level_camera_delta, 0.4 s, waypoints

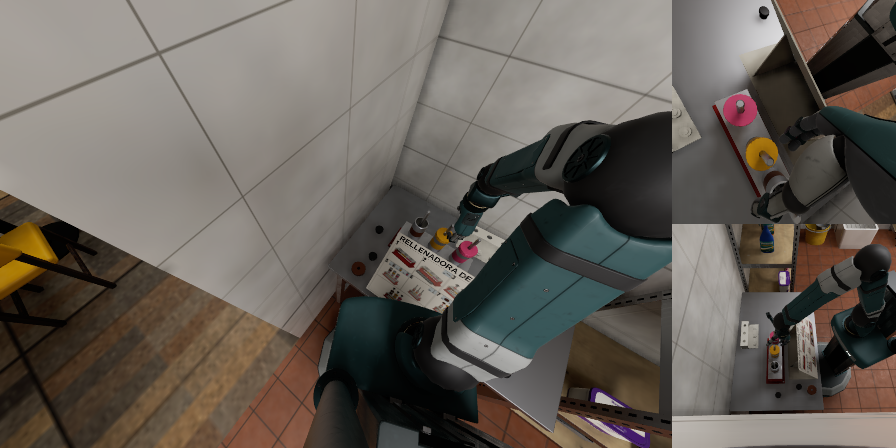R 394 625 379, 16 80 58, -22 60 -77, 74, tips 15 5 125, 23 94 126, 6 94 125. Base. Camera 931, 0 86 51, 100 0 0

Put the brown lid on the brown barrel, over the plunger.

R449459490500434500503t500496499i500500500m500499500 B500500500
